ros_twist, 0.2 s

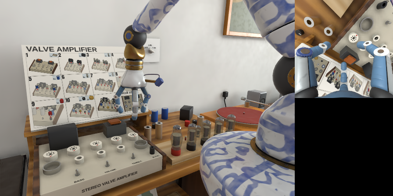R 483 191 941, 3 3 -100, -19 98 2, 75, tips 0 -46 146, 40 22 146, -39 23 146. Base. Camera -84 456 1151, 84 -48 -25, -49 -87 1

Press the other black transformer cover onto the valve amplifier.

twist: {linear: {x: 0.015, y: -0.239, z: -0.019}, angular: {x: 0.01, y: 0.02, z: 0.27}}
gripper: {position: 0.076}
thumb: {thumb_x: 0.000, thumb_y: 0.000, thumb_z: 0.000}
index: {index_x: 0.000, index_y: 0.000, index_z: 0.000}
middle: {middle_x: 0.000, middle_y: 0.000, middle_z: 0.000}
cmd_vel: {linear: {x: 0.000, y: 0.000}, angular: {z: 0.00}}
